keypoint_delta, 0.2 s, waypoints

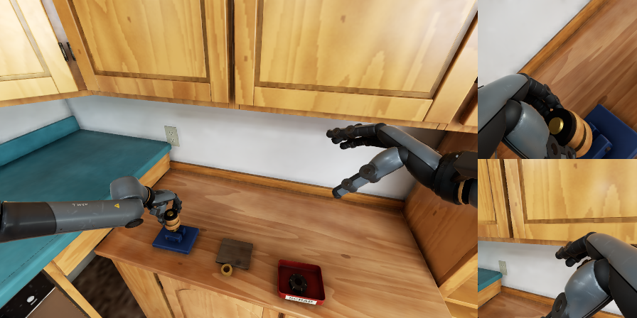R 177 207 304, -65 64 42, 20 -38 90, 96, tips 17 -13 122, 29 106 123, 6 107 125, -18 107 121. L -248 584 510, 0 100 0, -43 0 -90, 46, tips 16 -14 123, 26 -78 125, 6 -76 124, -14 -43 56. Base. Camera 721, 0 55 83, 100 0 0

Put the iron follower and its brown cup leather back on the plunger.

R500500500 L500505500506500513494500487t501487498i499507499m500506499r500500500 B500500500
